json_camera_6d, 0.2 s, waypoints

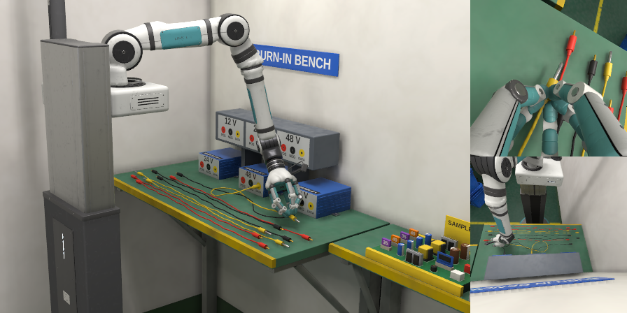R 179 181 2080, 26 89 -37, -97 23 -13, 7, tips 0 -11 146, 10 -3 146, 6 9 146, -6 11 147, -12 -6 146. Base. Camera 752, 1 -97 -25
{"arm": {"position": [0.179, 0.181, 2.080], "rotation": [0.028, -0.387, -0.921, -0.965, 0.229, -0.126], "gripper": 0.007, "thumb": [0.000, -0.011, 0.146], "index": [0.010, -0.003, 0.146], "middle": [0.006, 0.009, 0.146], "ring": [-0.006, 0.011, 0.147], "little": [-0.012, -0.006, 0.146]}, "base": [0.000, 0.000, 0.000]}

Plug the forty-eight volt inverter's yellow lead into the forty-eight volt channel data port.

{"arm": {"position": [0.181, 0.180, 2.074], "rotation": [0.028, -0.387, -0.921, -0.965, 0.229, -0.126], "gripper": 0.000, "thumb": [0.000, -0.008, 0.144], "index": [0.004, -0.002, 0.142], "middle": [0.003, 0.004, 0.143], "ring": [-0.003, 0.003, 0.143], "little": [-0.006, -0.002, 0.143]}, "base": [0.000, 0.000, 0.000]}
